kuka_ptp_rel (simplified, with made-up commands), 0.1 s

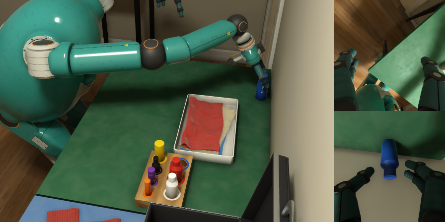R joints 125 19 -64 35 66 -72 -59, 771 41 89, 49 11 -87, -23 97 0, 62, tips 0 -40 145, 12 39 146, -12 39 147. L joints 144 106 -77 127 -62 102 11, 381 306 203, 8 0 -100, 71 -71 6, 126, tips 0 75 145, 12 -74 146, -12 -74 146. Torso joints 299. Base. Camera 677 -1164 847, -16 77 -62, 98 21 0

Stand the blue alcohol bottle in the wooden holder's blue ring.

R: PTP_REL {A1 -0.54, A2 -0.06, A3 -0.03, A4 -0.03, A5 -0.25, A6 0.49, A7 0.00}
R: GRIP(61.7)
